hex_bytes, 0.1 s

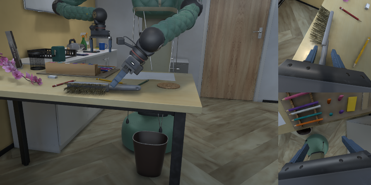R -241 106 1350, 0 100 0, -98 0 18, 110. L -87 179 770, -64 77 2, 2 0 100, 46. Base. Camera 958, 1 27 96, 100 -2 0

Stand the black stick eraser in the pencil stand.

7FD7F97FC8008008000007F289476B7F77D67A995D800800800
